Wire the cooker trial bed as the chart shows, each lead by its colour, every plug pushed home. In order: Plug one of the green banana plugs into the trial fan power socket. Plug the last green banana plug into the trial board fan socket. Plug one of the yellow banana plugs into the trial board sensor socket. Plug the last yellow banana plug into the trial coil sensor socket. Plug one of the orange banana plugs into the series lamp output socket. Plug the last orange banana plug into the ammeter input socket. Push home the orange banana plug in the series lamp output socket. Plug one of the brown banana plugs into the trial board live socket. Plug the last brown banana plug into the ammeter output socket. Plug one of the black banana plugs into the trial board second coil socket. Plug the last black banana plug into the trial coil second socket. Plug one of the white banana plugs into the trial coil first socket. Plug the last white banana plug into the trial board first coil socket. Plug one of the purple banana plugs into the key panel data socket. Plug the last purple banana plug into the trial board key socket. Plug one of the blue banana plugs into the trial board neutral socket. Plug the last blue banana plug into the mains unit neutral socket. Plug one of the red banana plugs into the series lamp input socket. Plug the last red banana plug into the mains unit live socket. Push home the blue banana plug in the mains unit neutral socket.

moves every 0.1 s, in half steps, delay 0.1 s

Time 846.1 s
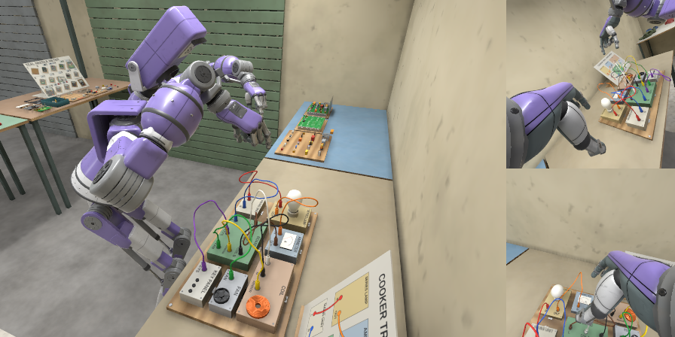C531 R500584430518593533589499454049t515503624i515591625m507543574r490540566e434581373 L503599524511595470452532582049t515497625i515410625m507456574r490460566e439576612

hold
hold
hold
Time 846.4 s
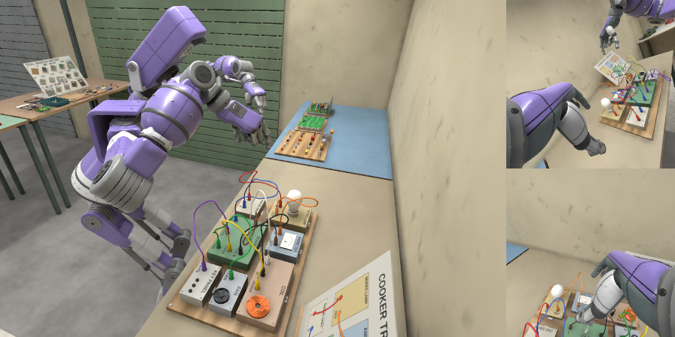C531 R500584430518593533589499454049t515503624i515591625m507543574r490540566e434581373 L503599524511595470452532582049t515497625i515410625m507456574r490460566e439576612

done
